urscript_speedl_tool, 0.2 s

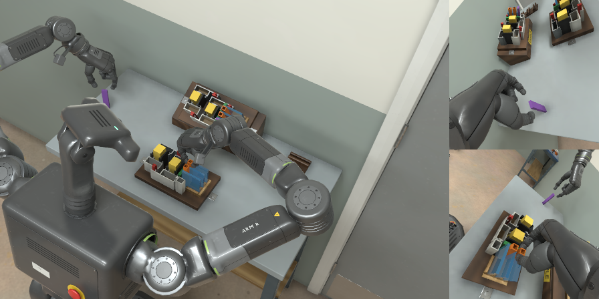R -19 1177 895, -1 100 0, -83 -1 55, 2, tips 15 34 124, 16 57 125, 6 45 62, -10 43 56, -22 42 51. L -299 1169 1173, 0 100 0, -100 0 6, 25, tips 15 -19 124, 15 -74 126, 7 -44 74, -10 -40 66, -22 -39 60. Base. Camera 1277, 5 78 62, 100 -7 0

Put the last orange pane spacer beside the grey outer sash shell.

speedl(in_tool([-0.004, 0.001, -0.003, 0.00, 0.00, 0.00]), a=5) # right
rq_move(255) # right
set_thumb([-0.005, -0.052, 0.015]) # right
set_index([-0.010, 0.042, 0.014]) # right
set_middle([0.000, 0.000, 0.000]) # right
set_ring([0.000, 0.000, 0.000]) # right
set_little([-0.002, -0.005, -0.001]) # right
speedl(in_tool([0.005, 0.001, 0.052, 0.00, 0.00, 0.00]), a=5) # left
rq_move(224) # left
set_thumb([0.000, -0.056, 0.000]) # left
set_index([0.000, 0.058, 0.000]) # left
set_middle([0.000, 0.000, 0.000]) # left
set_ring([0.000, 0.000, 0.000]) # left
set_little([0.000, 0.000, 0.000]) # left
set_base([0.000, 0.000, 0.00])
